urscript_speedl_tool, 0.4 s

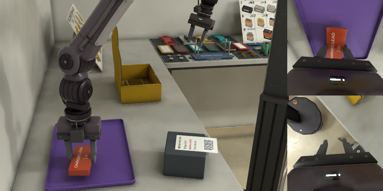R 239 434 1553, -28 95 -14, -84 -17 52, 49. L -168 552 791, 0 100 0, 100 0 1, 52. Base. Camera 594, 0 42 91, 100 0 0

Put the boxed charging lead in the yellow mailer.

speedl(in_tool([0.000, -0.001, 0.000, 0.00, 0.00, 0.00]), a=5) # right
rq_move(140) # right
speedl(in_tool([0.238, 0.151, -0.112, 0.01, 0.00, -0.13]), a=5) # left
rq_move(166) # left
set_base([0.000, 0.000, 0.000])
